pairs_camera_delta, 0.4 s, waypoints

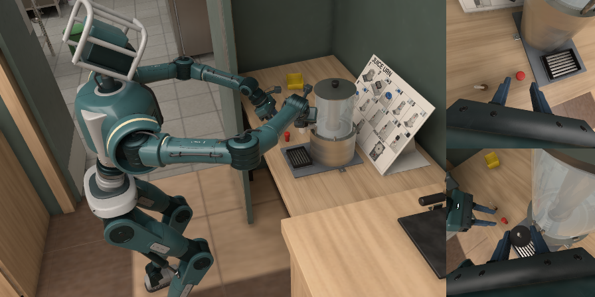R 293 -102 1494, 28 17 95, 95 10 -30, 38. L 232 -98 1671, 63 70 35, -30 63 -71, 40. Base. Camera 1080, -12 -77 -63

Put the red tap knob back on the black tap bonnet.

R: position x=-2 y=+0 z=+0 rotation rx=+1.4 ry=+12.0 rz=+10.3 grip=-38 | L: position x=+0 y=+0 z=+0 | base forward=+0 left=+0 turn_left=+0.0
